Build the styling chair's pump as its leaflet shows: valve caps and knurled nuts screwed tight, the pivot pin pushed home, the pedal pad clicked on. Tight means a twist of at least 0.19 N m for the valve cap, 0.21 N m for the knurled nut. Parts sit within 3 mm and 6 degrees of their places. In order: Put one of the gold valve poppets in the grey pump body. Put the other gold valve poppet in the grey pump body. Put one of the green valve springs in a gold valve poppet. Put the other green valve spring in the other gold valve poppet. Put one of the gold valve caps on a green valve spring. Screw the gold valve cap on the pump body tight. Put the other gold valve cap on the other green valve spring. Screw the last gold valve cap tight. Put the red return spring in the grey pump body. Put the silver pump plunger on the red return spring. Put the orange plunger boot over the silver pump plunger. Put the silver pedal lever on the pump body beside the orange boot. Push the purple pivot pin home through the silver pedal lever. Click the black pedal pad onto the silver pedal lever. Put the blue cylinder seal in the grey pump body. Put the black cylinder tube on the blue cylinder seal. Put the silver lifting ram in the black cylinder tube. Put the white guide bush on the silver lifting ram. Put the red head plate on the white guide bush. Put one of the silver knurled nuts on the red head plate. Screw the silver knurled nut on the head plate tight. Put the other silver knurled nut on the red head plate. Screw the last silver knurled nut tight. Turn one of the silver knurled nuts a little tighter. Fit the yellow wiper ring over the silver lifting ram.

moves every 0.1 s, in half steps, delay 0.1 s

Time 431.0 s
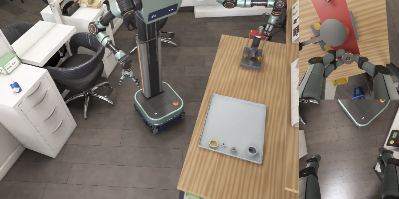C550 R444827567500600500599500483126t500425646i512574647m488574647e395732618 L706764622499600500574500567017t500517645i512483646m488483646e632710650

L495494501498508499500t500501500i500499500m500499500
L495494501499448497500t500503500i500497500m500497500
L496496502501406498500t500503500i500496500m500496500
L496498502500390500500t500503500i500495500m500496500
L495498501500386500500i500497500
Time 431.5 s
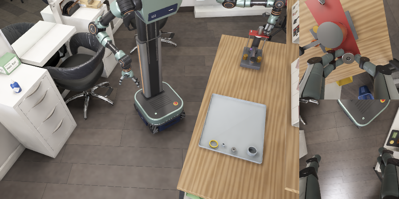C550 R444827567500600500599500483126t500425646i512574647m488574647e395732618 L706764622500600500567499575023t500521645i512480646m488480646e632711651

L496498502500386500500t500503500
L496498502498384499500t500496500i500503500m500503500
L496496500498388499500t500495500i500504500m500504500
L495496501500390500500i500504500m500504500
L496496500500424500500t500495500i500504500m500504500
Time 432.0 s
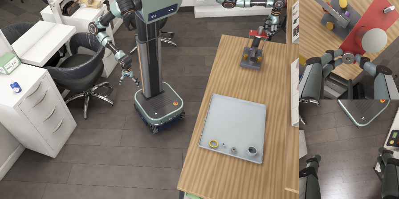C550 R444827567500600500599500483126t500425646i512574647m488574647e395732618 L706764622500600500468500595023t500520646i512479646m488479646e632711652

L497498501t500501500i500504500m500499500
L499498502500530500500t500498499i500501500m500502500
L499498502500580500500t500492497i500503499m500505498
L499498502500604500500t500489496i500505498m500507498
L499496502500610500500
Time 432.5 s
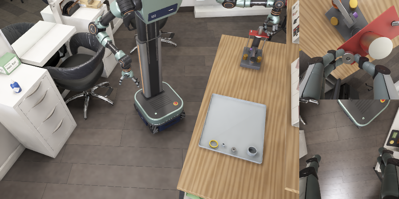C550 R444827567500600500599500483126t500425646i512574647m488574647e395732618 L706764622500600500463499593020t500518645i512482646m488481647e632711651

L500496500500610500500i500505498m500507497
L498496499500610500500t500489496i500506498m500509497
L498496499500610500500t500488495i500507497
L498496499500608500500m500509497
L498496499500574500500
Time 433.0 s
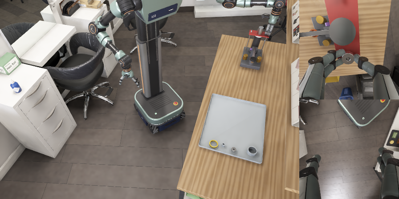C550 R444827567500600500599500483126t500425646i512574647m488574647e395732618 L706764622500600500559500580018t500517645i512483646m488481646e632711651

Li500507498
L496496500500506500500
hold
Lt500490496i500506498m500508497
Lt500496498i500502499m500503499
Lt500501500i500499500m500499500
Lt500502500i500498500m500498500
L497494501t500502500i500497500m500497500
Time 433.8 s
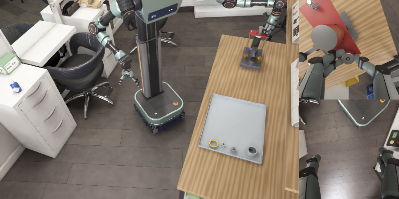C550 R444827567500600500599500483126t500425646i512574647m488574647e395732618 L706764622500600500582500557019t500518645i512483646m488481646e632710651

L497478501t500503500i500495500m500496500
L497458501t500501500i500498500m500498500
L496440502500504500500t500505500i500496500m500497500
L496432502500510500500
L485442498500514500500i500497500
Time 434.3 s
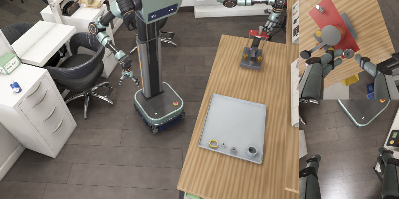C550 R444827567500600500599500483126t500425646i512574647m488574647e395732618 L706757622500600500583500556027t500522645i512478646m488477646e633709651

L467460493500516500500
L442484488500518500500
L419498481500520500500
L401508476499522502500
L393512473499524502500
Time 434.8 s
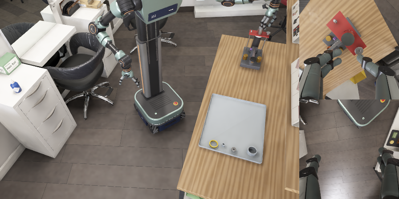C550 R444827567500600500599500483126t500425646i512574647m488574647e395732618 L695748619501600501591499542033t500526645i512476646m488475646e631713661

L389512473499526502500
L391512472499526502500
L409510478498520503500
L434506483498514503500
L462502490499508502500
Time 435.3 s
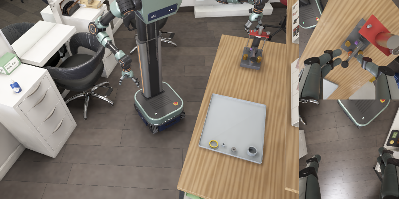C550 R444827567500600500599500483126t500425646i512574647m488574647e395732618 L668752612501600500598499522033t500526645i512476646m488475646e628717676

L486500497499504502500
hold
hold
hold
hold
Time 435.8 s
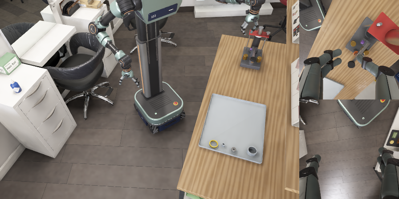C550 R444827567500600500599500483126t500425646i512574647m488574647e395732618 L663752610500600500598500518033t500526645i512476646m488475646e627717677

B501500499
L497498501 B507500492
B516499480
B526498468
B536497456
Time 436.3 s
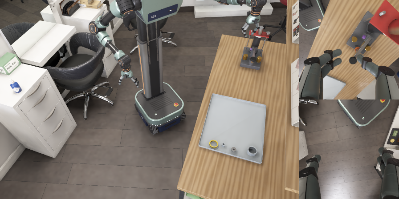C550 R443827566500600499598500479126t500425646i512574647m488574647e396732618 L663752601500600499599500514033t500526645i512476646m488475646e629717671

B544496446
B550495438
B556494430
B560493426
B562493423
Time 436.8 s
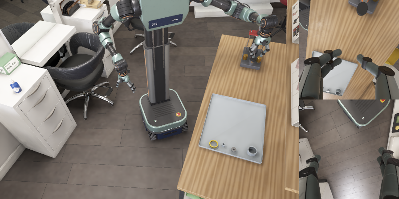C550 R437827555500600500591500458126t500425646i512574647m488574647e402732617 L660753540500600500600500492033t500526645i512476646m488475646e641717621

B563493422
B560493425
B558493428
B553494433
B548495440
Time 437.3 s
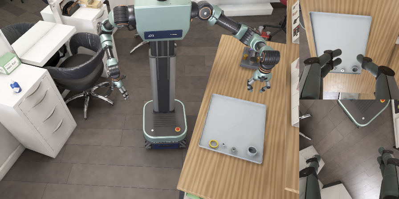C550 R425827544500600500575500434126t500425646i512574647m488574647e409732614 L635753467500600500593500464033t500526645i512476646m488475646e640717550

B540496449
B531497461
B522498471
B512499484
hold
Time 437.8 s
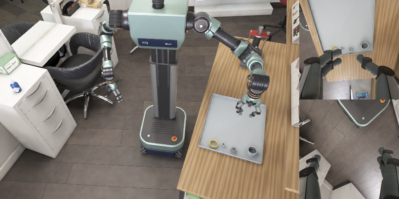C550 R417827540500600500564500423126t500425646i512574647m488574647e413732612 L613753432500600500587500450033t500526645i512476646m488475646e629717509

hold
hold
hold
hold
hold
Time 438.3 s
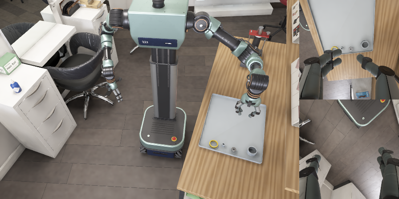C550 R417827541500600500564500423126t500425646i512574647m488574647e413732611 L613752432500600500586500450033t500526645i512476646m488475646e628717506

hold
hold
hold
L498520496500496500500
L495544488500490500500
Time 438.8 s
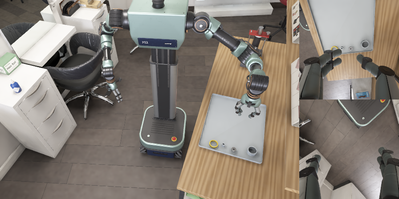C550 R417827541500600500564500423126t500425646i512574647m488574647e413732611 L613753432500600500587500450033t500526645i512476646m488475646e628717506

L491570479500484500500
L491588472500480500500
L488602468498478499500
L490602469498476499500
L489602471498476499500
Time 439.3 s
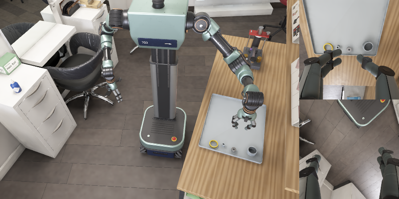C550 R417827541500600500564500423126t500425646i512574647m488574647e413732611 L610776425500600500594500465033t500526645i512476646m488475646e617731503

L490602469498476499500
L490600469498476499500
L491594472498478499500
L494576478498484499500
L496552484498488499500
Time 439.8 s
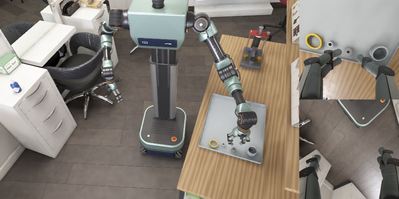C550 R417827541500600500564500423126t500425646i512574647m488574647e413732611 L608803417499600501599501486033t500526645i512476646m488475646e601739496

L498524492
hold
L501498503
hold
hold
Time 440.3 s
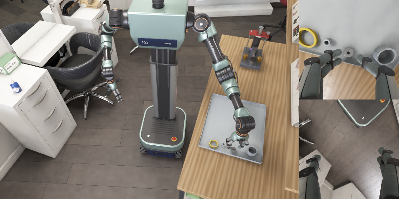C550 R417827541500600500564500423126t500425646i512574647m488574647e413732611 L607808415500600500599500489033t500526645i512476646m488475646e597740493

hold
L500498500
L503498499
L502498501
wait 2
L499514502
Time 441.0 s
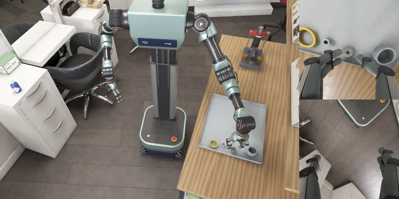C550 R417827541500600500564500423126t500425646i512574647m488574647e413732611 L608808415500600500599500489033t500526645i512476646m488475646e597740493

L498530503499498497500
L496534502
L499528502t500496500i500503500m500503500
L500514500t500489500i500511500m500511500
L501506503t500492500i500507501m500508501
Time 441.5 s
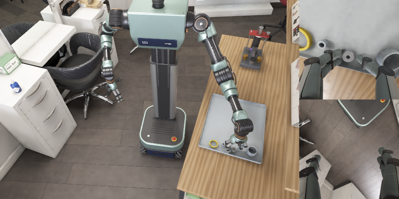C550 R417827541500600500564500423126t500425646i512574647m488574647e413732611 L607814415501600500600499490032t500525645i512476646m488476646e594740492

Lt500496499i500502500m500503500
Lt500493497i500505498m500505498
Lt500489495i500508496m500508496
Lt500492497i500507498m500506498
L499494502t500491497i500507498m500507498
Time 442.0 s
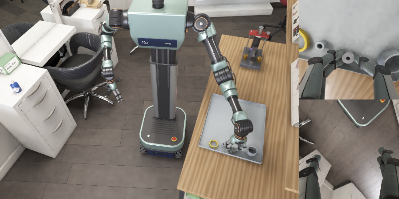C550 R417827541500600500564500423126t500425646i512574647m488574647e413732611 L607816415501600500600499490018t500518645i512482646m488482646e594740492

L499478502
L500460504500498500500
L505438512499490502500
L507422520499480502500
L510410527500472500500t500491497i500508498m500508498
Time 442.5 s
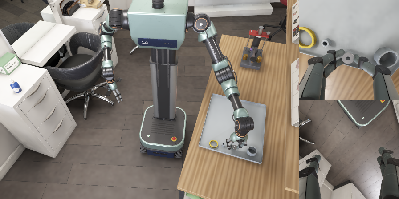C550 R417827541500600500564500423126t500425646i512574647m488574647e413732611 L608808416501600500600499494017t500517645i512482646m488482646e597740494

L511404529500470500500t500489496i500509497m500509497
L510400531502468501500t500488496i500510497m500510497
L510398531502468501500t500487495i500511496m500511496
L510400531502468501500
L510398531502468501500
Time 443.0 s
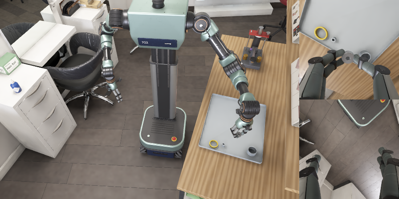C550 R417827541500600500564500423126t500425646i512574647m488574647e413732611 L610783423501600500598499521017t500517645i512482646m488483646e611735502

L511404529499470502500
L510412527499472502500
L508430523502476501500
L505450515502484501500
L502472508
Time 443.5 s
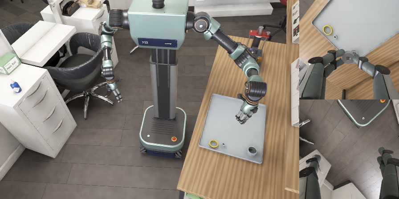C550 R417827541500600500564500423126t500425646i512574647m488574647e413732611 L613760430501600500589499546017t500517645i512483646m488483646e625722506

L500490504500498500500t500489496i500509497m500509497
L499498502t500492497i500507498m500508497
hold
hold
B497499506
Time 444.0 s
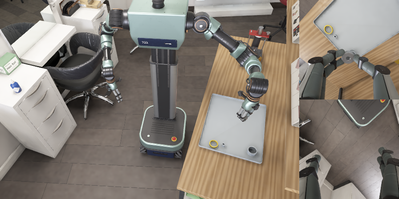C550 R417827541500600500564500423126t500425646i512574647m488574647e413732611 L613756431501600500587499549017t500517645i512482646m488483646e626720506

B492497515
B486495527
B481494537
B476492547
B471489556
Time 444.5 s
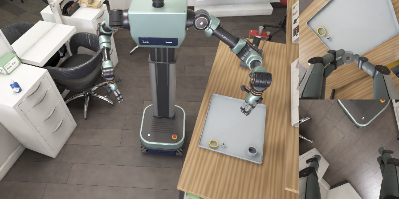C550 R418827539500600500569500428126t500425646i512574647m488574647e409732610 L622756444501600500584499555017t500517645i512483646m488483646e630720520

B468488562
B465486570
B463485574
B462485577
B460485580
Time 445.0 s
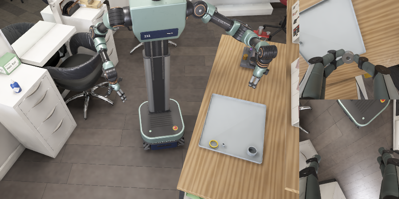C550 R422827537500600500585500447126t500425646i512574647m488574647e396732603 L643756493501600500568499573017t500517645i512483646m488483646e632720569

B461484580
B461484579
B463485575
B464486570
B468488564
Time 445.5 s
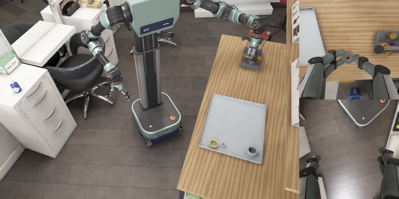C550 R428827536500600500596500474126t500425646i512574647m488574647e384732591 L652756558500600500544500590017t500517645i512483646m488483646e619720626

B472490557
B477491547
B481493537
B486495528
B492498516
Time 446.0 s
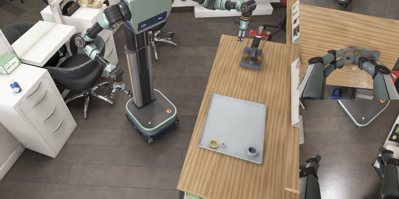C550 R432827536500600500600500493126t500425646i512574647m488574647e378732581 L647756601501600500525500597017t500517645i512483646m488483646e601720662

hold
hold
hold
hold
hold
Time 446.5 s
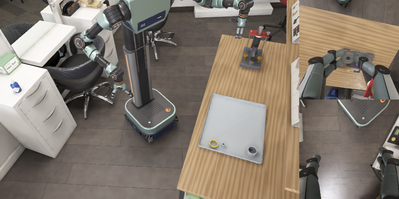C550 R433827535500600500600500496126t500425646i512574647m488574647e377732579 L646756607500600500522499597017t500517645i512483646m488483646e598720667

hold
L513496514500492500500
L532498528500484500500
L555500545498476499500
L569500556497468501500
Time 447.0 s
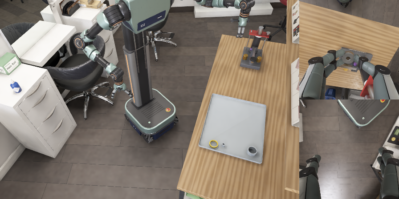C550 R432827535500600500600500496126t500425646i512574647m488574647e377732579 L649756610500600501517499599017t500517645i512483646m488483646e599718668

L574498563497464501500
L578498565498464499500t500491497i500508497
L577498563500464500500t500489496i500509497m500510497
L573498558500466500500t500488495i500510496m500511496
L555498545501474498500t500487495i500511496
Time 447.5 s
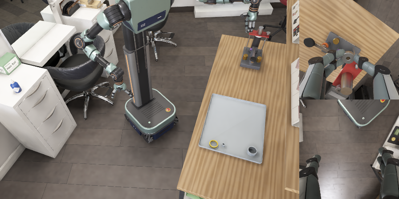C550 R432827535500600500600500496126t500425646i512574647m488574647e377732579 L669757626499600499485501599017t500517645i512483646m488483646e602713666

L537498533501482498500
L518498517501490498500
Lt500489496i500508497m500509496
Lt500491497i500507498m500508497
hold
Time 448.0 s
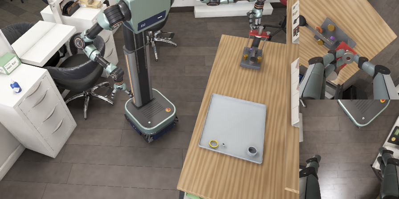C550 R432827535500600500600500496126t500425646i512574647m488574647e377732579 L679757634499600498470501595017t500517645i512483646m488483646e605711660

hold
Lm500507498
L496496500
hold
hold
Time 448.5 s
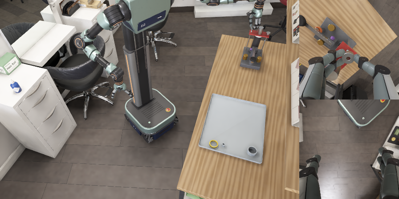C550 R432827535500600500600500496126t500425646i512574647m488574647e377732579 L679757633499600499470501595017t500518645i512483646m488483646e605711661

hold
L497498501
L498504499
L499508497
L499508497501500498500
L498508499
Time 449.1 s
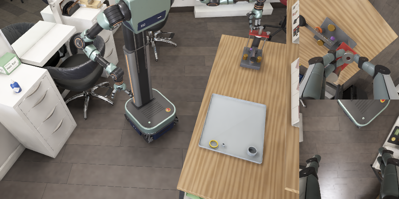C550 R432827535500600500600500496126t500425646i512574647m488574647e377732579 L679759633499600499470501595017t500518645i512483646m488483646e605712660

L497508501
L497508501
L497508501
L497508501
L497508501
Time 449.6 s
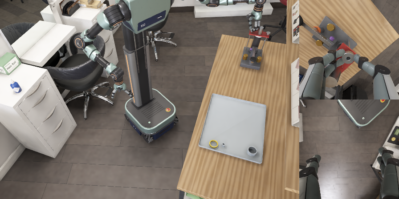C550 R432827535500600500600500496126t500425646i512574647m488574647e377732579 L679762633500600499470501595017t500518645i512483646m488483646e604713660

L497506501
L496504500t500490496i500508497m500509497
Lt500488496i500509497m500510497
L497498501t500487495i500510496m500512496
hold
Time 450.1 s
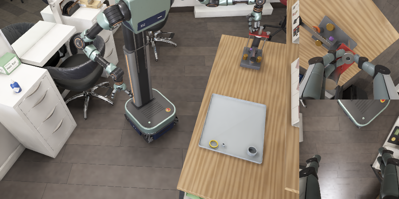C550 R432827535500600500600500496126t500425646i512574647m488574647e377732579 L679763633500600499470501595017t500517645i512483646m488483646e604713660

hold
L497498501i500510497m500511496
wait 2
L498498499500548500500t500492497i500506498m500508497
L498498499500594500500m500507498
L498498499500614500500
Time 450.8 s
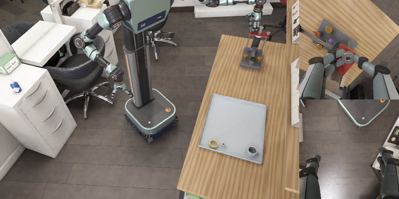C550 R432827535500600500600500496126t500425646i512574647m488574647e377732579 L679763633500600499493501600017t500518645i512483646m488483646e604713659

L498498499500614500500t500491497i500507498m500508497
L498498499500612500500t500489496i500508497m500509497
L498498499500614500500t500488496i500509497m500510497
L497498498500612500500
L497498498500608500500t500491497i500506498m500507498
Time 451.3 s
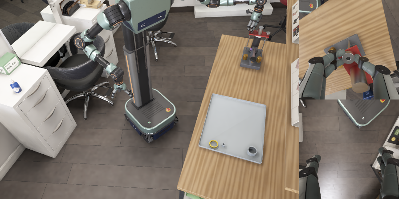C550 R432827535500600500600500496126t500425646i512574647m488574647e377732579 L679763633499600499583501555017t500518645i512484646m488483646e605713658

L497498498501568498500t500497499i500502499m500502499
L496498500501518498500t500501500i500499500m500499500
L497498501500460500500t500502500i500497500m500497500
L497498501500412500500t500503500i500496500m500496500
L497498501500390500500t500503500i500496500m500495500
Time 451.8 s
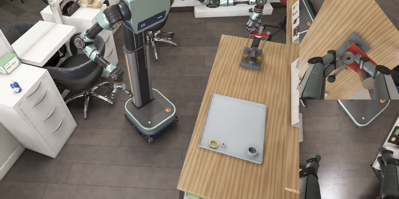C550 R432827535500600500600500496126t500425646i512574647m488574647e377732579 L679763632499600500592501539021t500521646i512482646m488482646e605714658

L496498502500388500500i500497500
L495496504501388498500m500498500
L495496504501388498500t500498500i500500501m500501501
L496496502500386500500t500495500i500503501m500504501
L496496500500388500500t500495500m500504500
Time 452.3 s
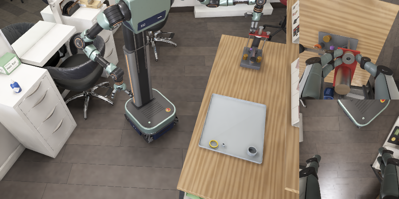C550 R432827535500600500600500496126t500425646i512574647m488574647e377732579 L679763633500600500511500599026t500522646i512478646m488478647e604714659

L496498500500418500500t500495500i500505500m500506500
L497498501500462500500t500499500i500506500m500506500
L497498501500520500500t500496499i500503499m500503499
L497498501500574500500t500491496i500506497m500506497
L499498502500604500500t500486494i500508496m500509496
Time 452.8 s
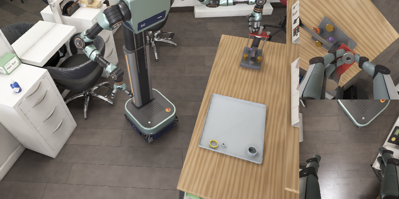C550 R432827535500600500600500496126t500425646i512574647m488574647e377732579 L679763633499600500479500598019t500519646i512483647m488482647e604714659

L499498502500614500500t500491497i500505498m500506498
L498496499500616500500t500491497i500505498m500506498
L498496499500612500500t500490496i500507498m500508497
L498496499500612500500t500488495i500508497m500509496
L497496498500614500500m500509497
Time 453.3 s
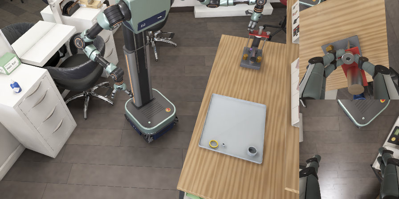C550 R433827535500600500600500496126t500425646i512574647m488574647e377732579 L679763633499600500574500568017t500518645i512483646m488483646e605714658

L497496498500600500500t500492497i500505498m500506498
L497496498500556500500t500498500i500501500m500501500
L496496500498504499500t500501500i500499500m500499500
L496496500498446499500t500502500i500497500m500497500
L495496501500406500500t500503500i500496500m500496500
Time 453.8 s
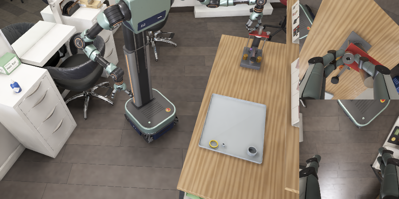C550 R432827535500600500600500496126t500425646i512574647m488574647e377732579 L679763633500600500597500526020t500519646i512482646m488482646e605714658

L496498502500388500500t500504500i500496500m500495500
L496498502500386500500
L496496502500386500500m500498500
L495496501500390500500t500496500i500503500m500503500
L495498501500386500500t500495500i500504500m500505500
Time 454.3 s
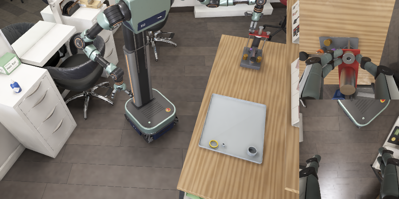C550 R432827535500600500600500496126t500425646i512574647m488574647e377732579 L679763633500600500529500596029t500524646i512478646m488477646e604714658

L496498502500390500500t500495500
L497496501500424500500t500495500i500504500m500505500
Li500504501m500499500
Lt500496498i500502499m500502499
L497498501500500500500t500491496i500505498m500506498
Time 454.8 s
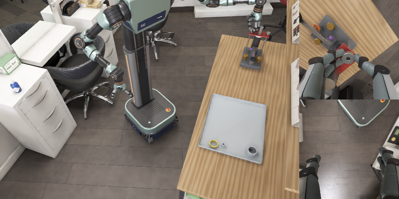C550 R432827535500600500600500496126t500425646i512574647m488574647e377732579 L679763633499600500465500594020t500519646i512482647m488481647e604714659

Lt500487494i500509496m500511496
L497498501500502500500m500510497
L498496499500538500500t500489496
L498496499500582500500t500492497i500506498m500506498
L498496499500608500500
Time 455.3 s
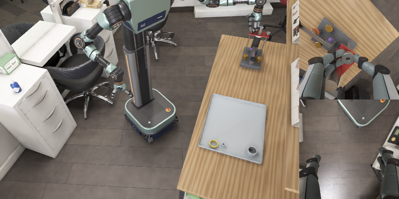C550 R432827535500600500600500496126t500425646i512574647m488574647e377732579 L679763633499600500484500599017t500517645i512483646m488482646e604714659

L498496499500610500500t500491497
L498496499500612500500
L498496499498614499500t500490496i500506498m500507498
L498496499498612499500
L497496498500614500500m500506498
